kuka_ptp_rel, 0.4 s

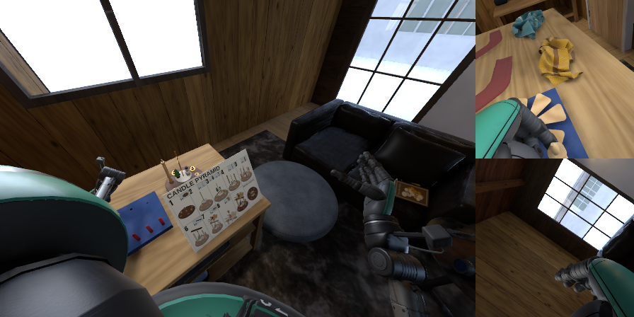R joints -18 11 -5 126 24 -6 76, 467 -139 465, 64 75 16, 75 -65 10, 96, tips 15 -12 123, 21 106 124, 4 106 125, -13 107 122, -28 104 102. L joints -7 33 31 72 -10 -86 126, 204 718 152, 17 31 -94, 88 -48 0, 5, tips 15 -31 125, 16 -58 126, 6 -44 74, -10 -40 66, -21 -39 59. Torso joints 435. Base. Head 22 43. Camera 78 31 766, 68 27 -68, 37 -93 0

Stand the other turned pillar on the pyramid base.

L: PTP_REL {A1 -0.39, A2 0.04, A3 0.41, A4 1.09, A5 0.16, A6 -0.77, A7 -0.39}
L: GRIP(0.0)
L: SET_thumb({thumb_x 0.5, thumb_y -7.1, thumb_z -2.5})
L: SET_index({index_x 1.1, index_y 5.2, index_z -2.2})
L: SET_middle({middle_x 0.0, middle_y -0.2, middle_z -3.6})
L: SET_ring({ring_x 0.0, ring_y 0.1, ring_z -2.7})
L: SET_little({little_x 1.0, little_y -1.1, little_z -3.4})
